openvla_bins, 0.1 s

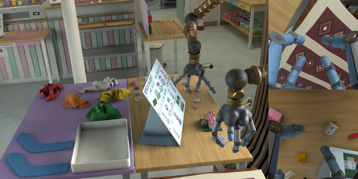R 385 -4 2000, 7 91 40, -68 34 -65, 61, tips 0 -40 179, 146 0 158, 0 40 178, -144 0 160. L 403 218 1271, 8 91 41, 99 -4 -11, 60, tips 0 40 179, 40 0 179, 0 -40 179, -40 0 179. Base. Camera 909, -8 -91 -41

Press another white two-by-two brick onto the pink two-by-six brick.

127 120 145 127 119 124 79 128 128 128 128 128 128 128 128 128 128 128 128 128 128 128 128 128 128 79 128 128 128 128 128 128 128 128 128 128 128 128 128 128 128
